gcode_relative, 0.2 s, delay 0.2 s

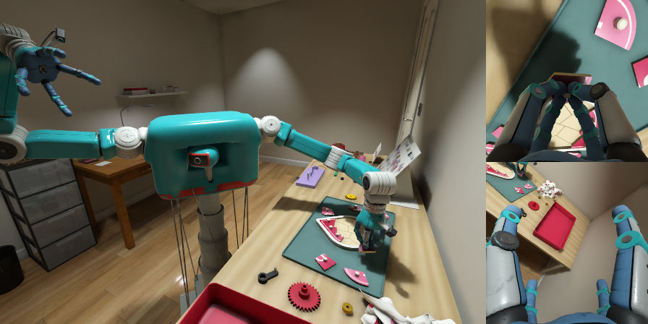R 299 -334 580, 58 63 -53, 68 -72 -12, 126, tips 0 -73 123, 72 0 123, 0 72 123, -72 0 123. L 472 437 66, -1 0 -100, 50 -87 0, 8, tips 0 11 123, 11 0 123, 0 -11 124, -11 0 124. Base. Camera 926 -108 570, -90 27 -33, 30 95 -4

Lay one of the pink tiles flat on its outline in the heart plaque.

T2 G91 G1 X-13.1 Y0.2 Z-0.1 A0.5 B-0.2 C21.1 S0.0
T2 M100 (thumb) 0.0 -1.6 0.2
T2 M100 (index) -1.2 0.0 0.6
T2 M100 (middle) 0.0 1.8 -0.3
